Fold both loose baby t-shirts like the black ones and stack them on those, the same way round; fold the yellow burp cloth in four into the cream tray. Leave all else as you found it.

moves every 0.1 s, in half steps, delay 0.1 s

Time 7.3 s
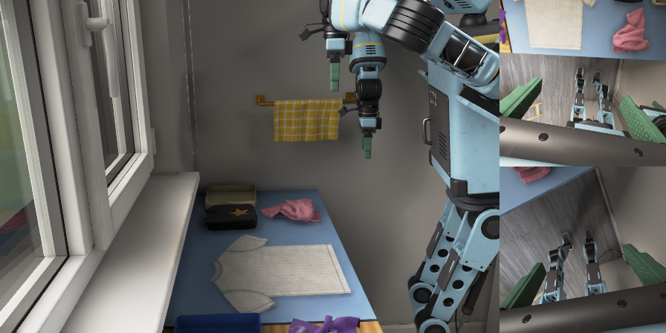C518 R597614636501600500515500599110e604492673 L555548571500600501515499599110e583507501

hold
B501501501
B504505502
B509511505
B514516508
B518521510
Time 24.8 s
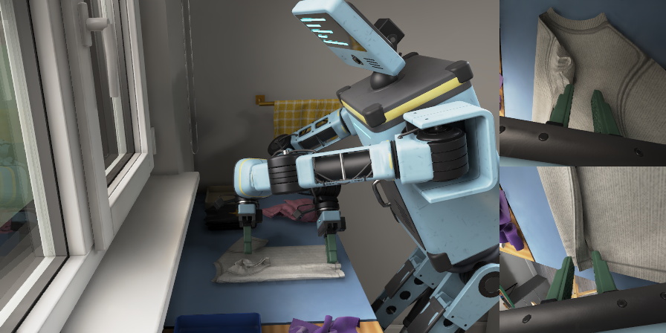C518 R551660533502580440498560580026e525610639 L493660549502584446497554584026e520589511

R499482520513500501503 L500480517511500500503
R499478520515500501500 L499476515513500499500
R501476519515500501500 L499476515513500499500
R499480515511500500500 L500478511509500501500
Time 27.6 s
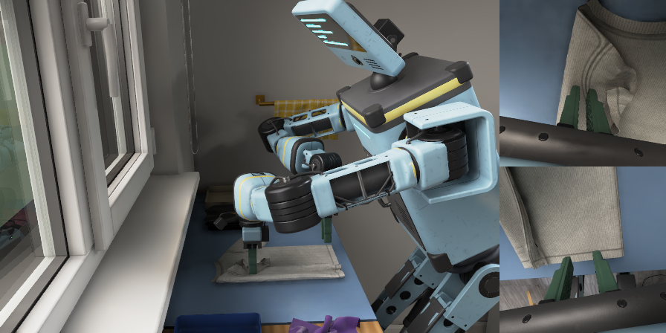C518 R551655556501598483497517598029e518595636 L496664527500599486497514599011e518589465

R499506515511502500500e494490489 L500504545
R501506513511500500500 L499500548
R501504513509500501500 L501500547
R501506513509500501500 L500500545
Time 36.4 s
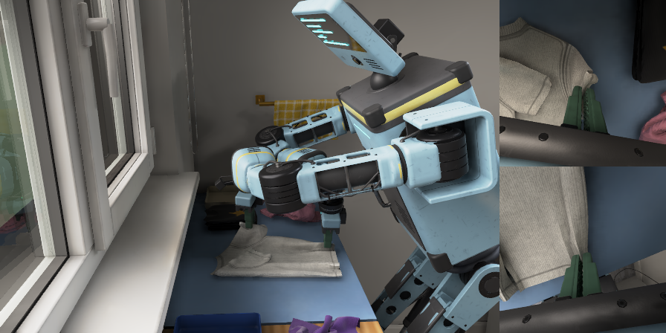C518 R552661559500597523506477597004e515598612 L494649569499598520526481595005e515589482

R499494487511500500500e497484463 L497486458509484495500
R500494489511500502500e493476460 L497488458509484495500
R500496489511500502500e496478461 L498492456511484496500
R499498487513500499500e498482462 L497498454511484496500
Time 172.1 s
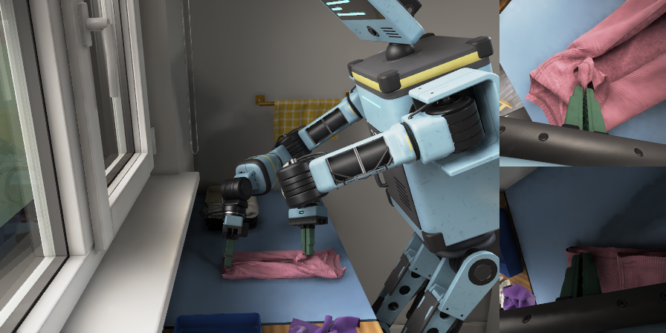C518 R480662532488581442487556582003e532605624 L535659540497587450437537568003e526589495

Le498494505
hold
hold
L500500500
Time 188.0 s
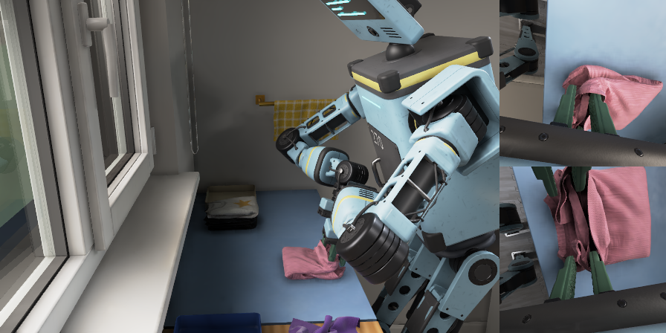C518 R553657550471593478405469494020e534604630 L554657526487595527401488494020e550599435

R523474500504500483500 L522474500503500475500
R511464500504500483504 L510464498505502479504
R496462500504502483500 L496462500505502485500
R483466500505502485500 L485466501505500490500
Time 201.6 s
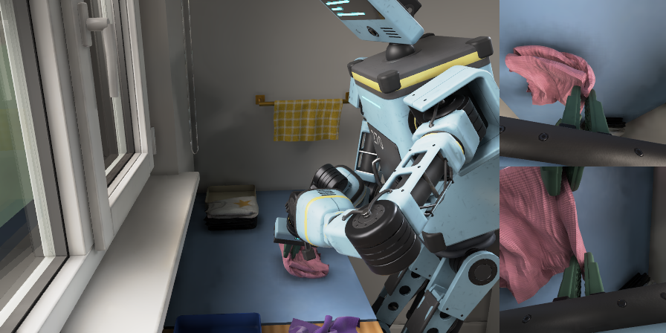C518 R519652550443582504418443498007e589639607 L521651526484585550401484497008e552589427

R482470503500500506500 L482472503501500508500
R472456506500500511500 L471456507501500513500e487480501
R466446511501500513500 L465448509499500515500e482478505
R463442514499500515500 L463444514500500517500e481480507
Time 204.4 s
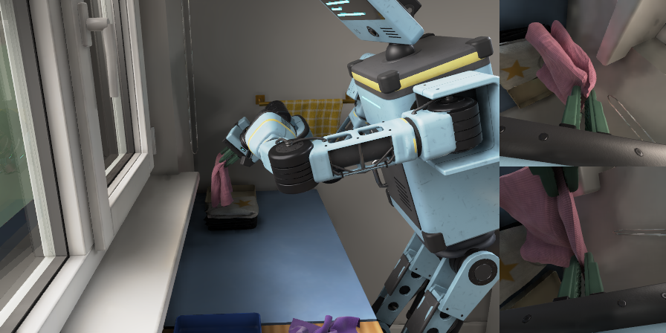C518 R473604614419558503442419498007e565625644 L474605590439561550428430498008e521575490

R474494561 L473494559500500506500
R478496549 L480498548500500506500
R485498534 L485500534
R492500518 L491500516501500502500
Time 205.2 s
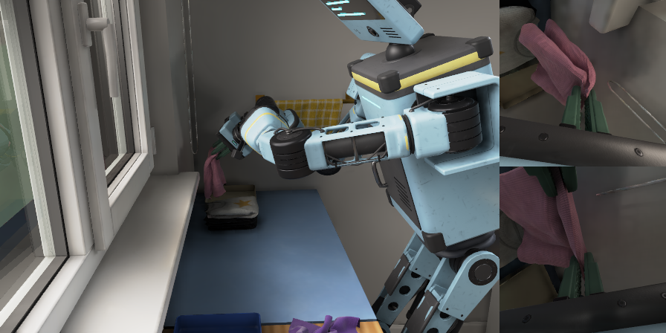C518 R467603627419558503442419498007e565621650 L467604604436558550432427498008e522574502

hold
R502498499
hold
hold
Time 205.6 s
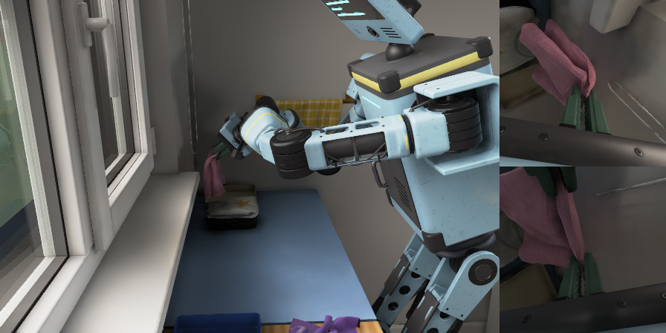C518 R467603627419558503442419498007e565621650 L467604604436558550432427498008e522574502

hold
hold
hold
hold
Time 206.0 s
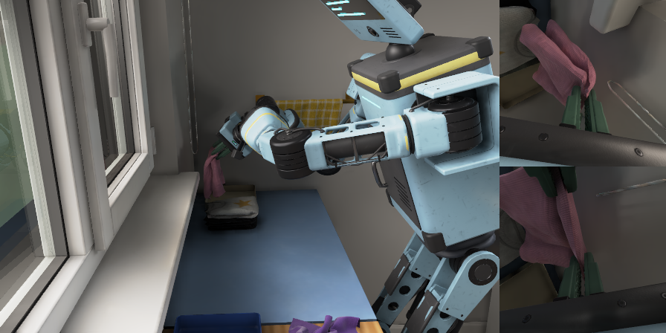C518 R467603627419558503442419498007e565621650 L467604604436558550432427498008e522574502

hold
hold
hold
hold
R489502500e492500490 L490502502
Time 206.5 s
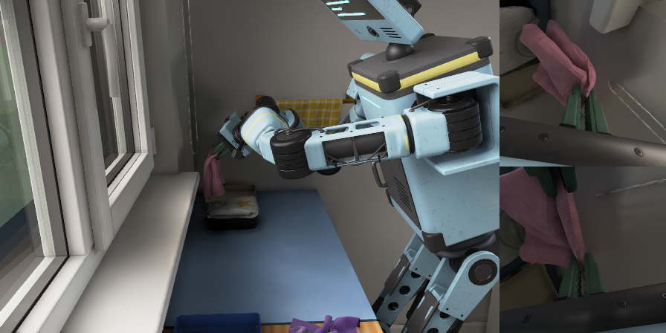C518 R467603627419558503442419498007e565621650 L467604604436558550432427498008e522574502

R477508502499500498500 L480506503501500502500
R465514505 L467512504500500504500
R459518505 L459518505500500506500
R457524506 L459522505500500506500
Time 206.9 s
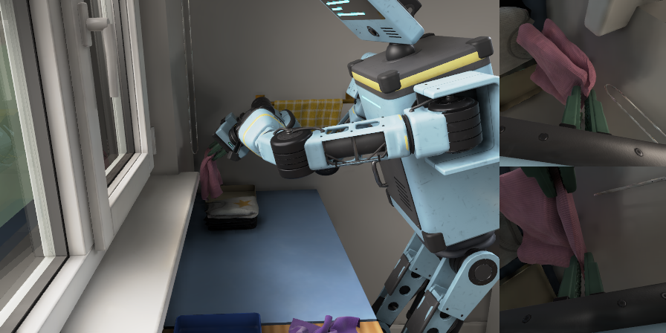C518 R461605628419559503441419498007e562621648 L462606604434557549434425498008e523574505

R459526505 L461524504500500504500
R462530502 L460528502
R466534500 L464534501
R481540501 L481540501
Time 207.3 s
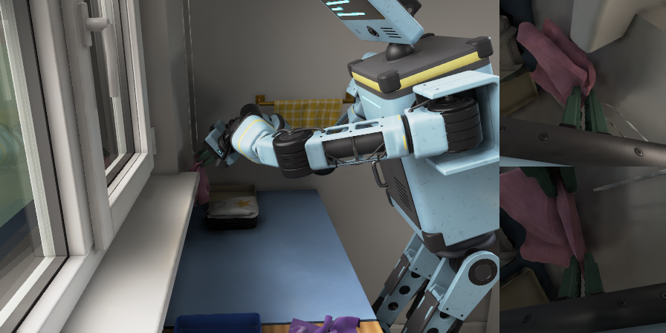C518 R452612629419559502441419498007e559620646 L453612605433556549435424498008e525576510

R500542500 L502542499
R518538497499502498500 L518536497
R531528497501502497500e528518496 L528528496501500497500
R542518497500500496500e535516502 L542518497500500496500
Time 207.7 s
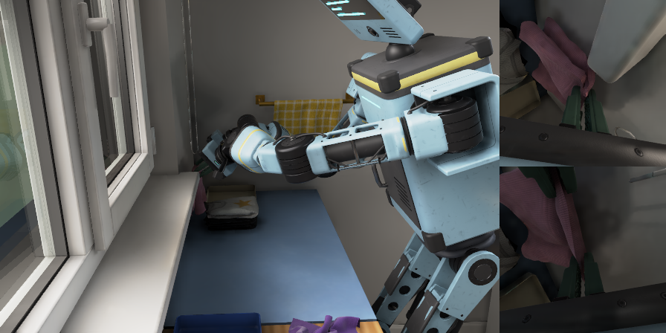C518 R453620628420560503440420499007e564623645 L454620605433556549435424498008e526581509

R549514499500500496500e538512509 L550514496500500494500
R551514500500500496500e538510511 L552514497500500494500
R551518498500500494500e538512509 L551518498500500496500
R548520497500500494500 L546520497500500496500
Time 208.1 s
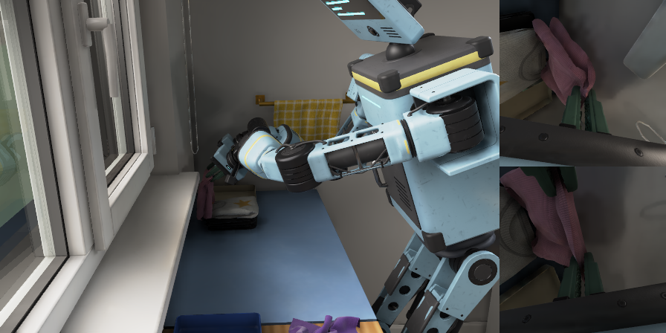C518 R464624628422563503437422498007e572626647 L465624604436558550432427498008e526585504

R544524498500500496500 L544524496500500494500
R542526499500500496500 L542526499500500494500
R540528500500500494500 L542528499500500496500
R540530500500500494500 L540530500500500496500
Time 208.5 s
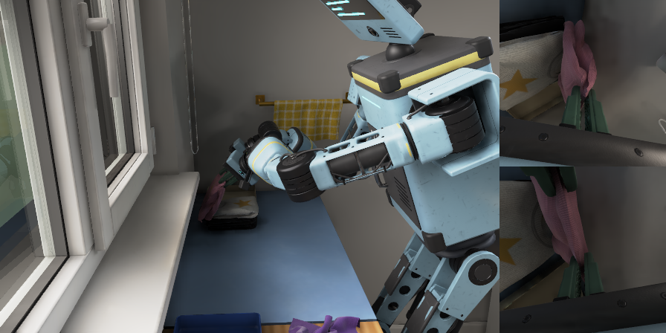C518 R474629627425566503434425498007e581628649 L475629604438561550429429498008e527590502

R540532500500500494500 L539532500500500494500
R539532502500500494500 L539532502500500494500
R539532502500500494500e539506500 L539532500500500494500
R539532500502500493500e538506498 L539532500499500492500
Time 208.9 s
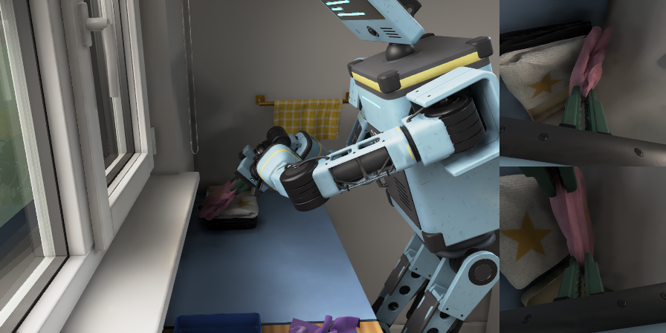C518 R483636628428569503431428498007e590629650 L484636604441563550426433498008e530595501

R539530500502500493500e535502502 L539530500501500491500
R532524501500500494500e529500502 L533524502500500494500
R522518502500500494500 L523518500500500496500
R511510500 L511508500
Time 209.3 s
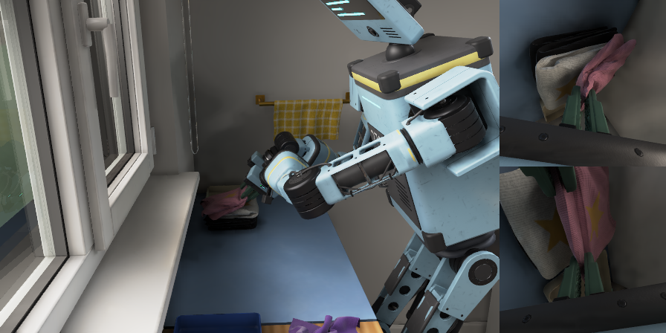C518 R490642628432573503427432498007e596629650 L491642604444566550423437498008e532598501

hold
hold
hold
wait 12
R503504501501500502500 L503504501
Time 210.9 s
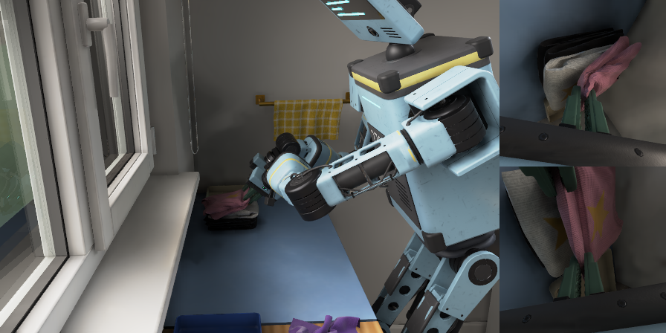C518 R491643628432574503426432498007e596629651 L492643604445566550422437498008e532598501

R507510502499500503500 L505508502498500501500
R507512502499500503500 L507508502499500503500
R506510500500500504515 L507508502499498503514
R504508500
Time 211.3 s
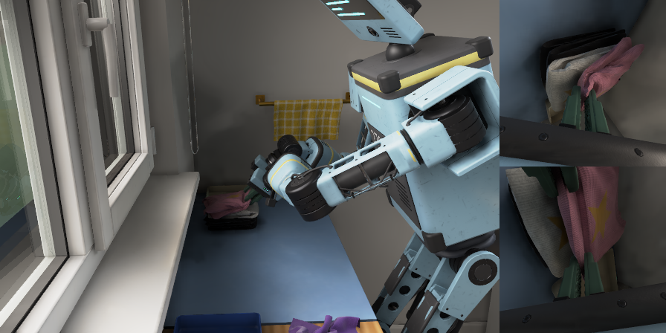C518 R492645628431572503428431498007e600629650 L493644604444566550423436498008e533600502

L500500500500500500500
hold
hold
L500500500
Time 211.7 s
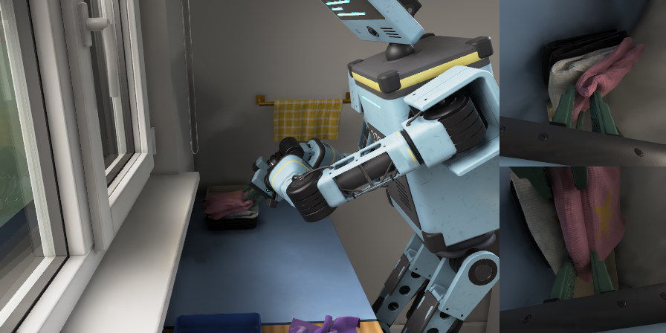C518 R493645628430572503428430498022e600629650 L493645605443566549423436498022e533600502

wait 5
R508500499501500497500 L509500501501500497500
R519500499500498496500 L519502499500500494500
R530500499500498494500 L530502499500500489500
R539500502501500491500 L539500500499500487500e499498498
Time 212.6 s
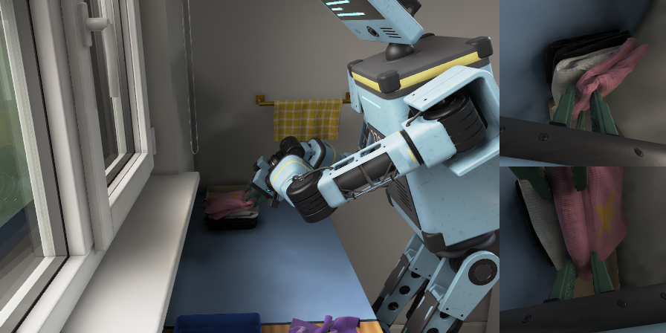C518 R495645628432573503427432497022e603629652 L496645604446568549421439498022e533600501

R544496503500500489500 L544496498496498484500e497494503
R541494501500500489500 L544492496493496481500
R532490501500500489500 L535488495493496481500
R523484498500500489500 L525484493494496485500
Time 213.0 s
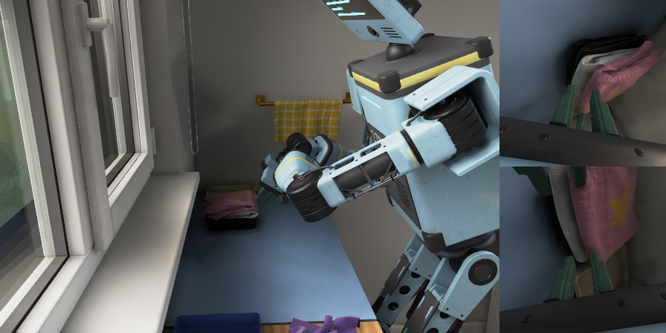C518 R504644628438578503422438497022e606627654 L505644604454576546414449498022e532599502

R516476496501500491500 L518476487495496487500
R511470496501500491500e477500502 L515468484494498489500
R507470495500500494500 L509470484495498491500
R502476495500500496500 L504476488497498493500
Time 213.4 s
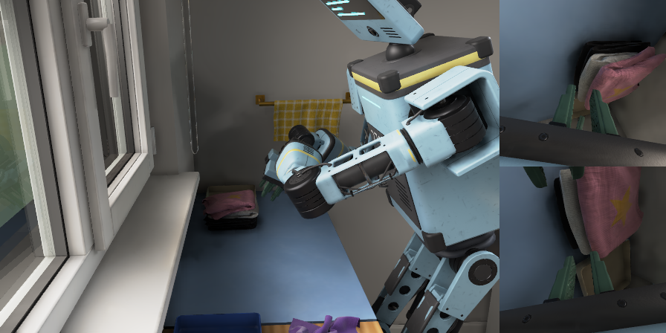C518 R508639628443582503418443497022e602626655 L509638601460581542410457498022e531596501

R501488497 L502488493
L501496497
hold
hold
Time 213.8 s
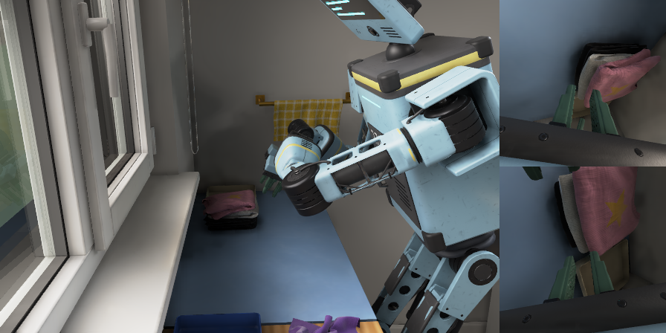C518 R508636627444583503417444497022e600626655 L510635600462583541409459497022e530595501

hold
R494490483499498503500 L495490481499498503500
R488480464500496506503 L491476459498496507503
R483468444500492511500 L486464435497494510500
R480462431501490513504 L484458418496492512500
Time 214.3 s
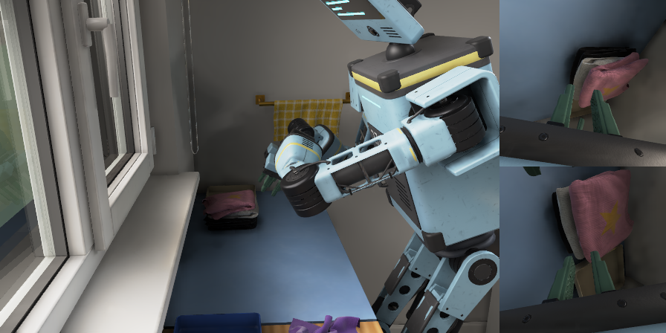C518 R506632620440580501420440494025e596628653 L508631591457581539411455495025e528593494

R479458427499488515500e452516465 L481454411495490515500
R479458427499488515500e453516462 L477454410495490515504
R480460431499488513500e455510466 L475454413494490513500
R481460434499488513503e457506467 L474454414494492513500
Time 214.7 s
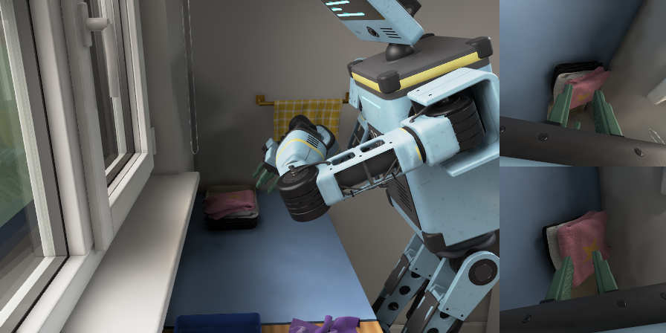C518 R501623604432573496428432488028e585631645 L504620572446577533417445491029e525589479

R485464437497492514500 L474456414495496515500
R485464439493496515500 L472458414494502519503
R486462441487500516500 L468458416493508522500
R487464443484502515500 L466458417493510522500
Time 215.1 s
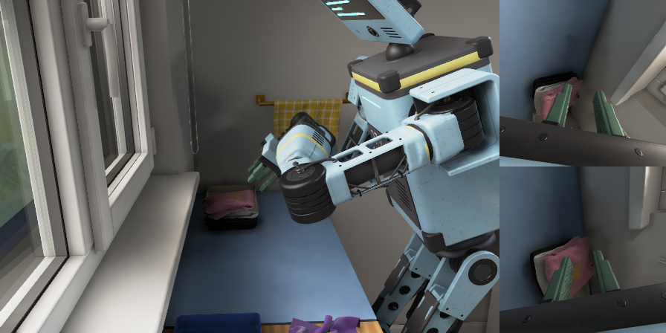C518 R498615591425565489436424489031e578632637 L497610553436570530425434494032e526582460

R486464446484502515500 L464458417495510521500
R486466447485502516503 L462460418495512521500
R488466447485502516500 L461460419493512522500
R491466448484502515500 L461460419493512522503e549464411
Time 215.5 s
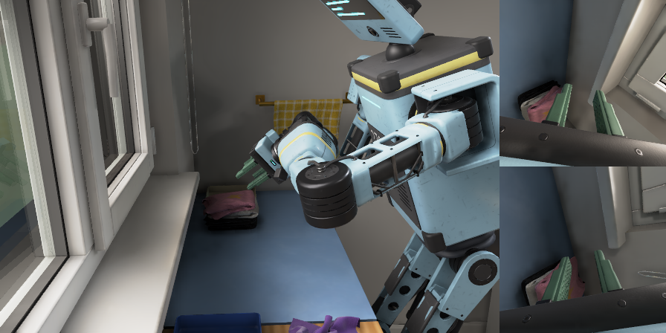C518 R495607579417554483445416500034e575634627 L489601534428560533437422504032e534575440

R490468450484502515500 L456460418495512521500e555464415
R490470452486502514500 L454462419495512521500e561470423
R492470456487502516500 L452464420493512522500e562474432
R493468460485502516503 L452462424496512523500e560474443
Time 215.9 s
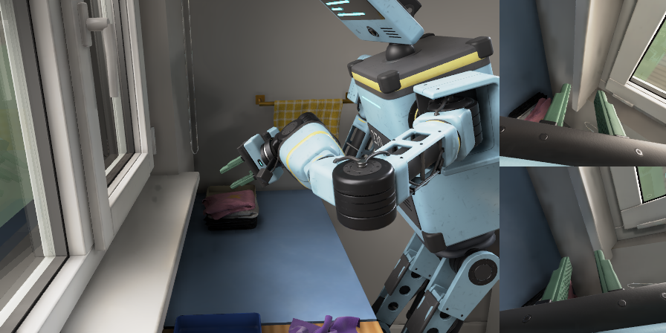C518 R493600568412542479455411511034e574635619 L480592516422549538452413513035e547568423

R496478467487500511500 L461472438496508519500
R498484477490500508500 L472478455496506512500
R498492490 L483490479
L493496494501500502500
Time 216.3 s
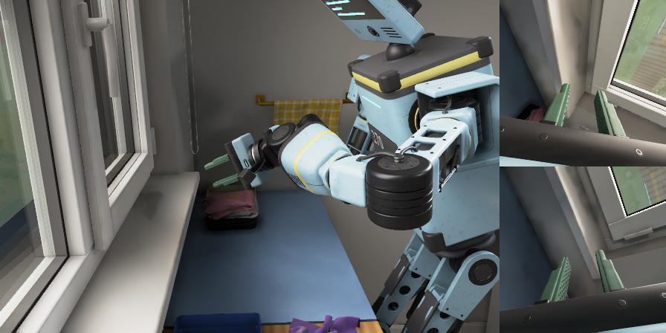C518 R493597563409535477461410517037e575636615 L473588506419543541461410517035e555565416

L500500500
L502502499500500500500
hold
hold
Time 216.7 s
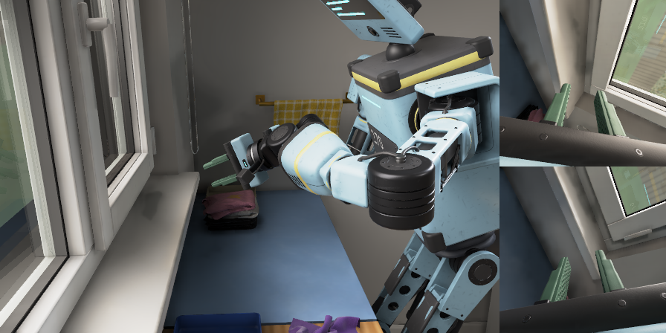C518 R493596563409535477461410517037e574636615 L473588506419542541461409517035e555565416

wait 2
B500500498
B499501492
B497502484
B496502475
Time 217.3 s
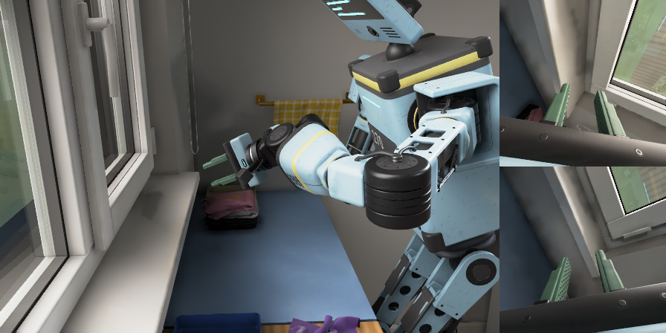C518 R493597566409535479461410518037e577636615 L473588509420542543462409518035e552565417

B495503466
B494504458
B493505451
L500500500 B492505445
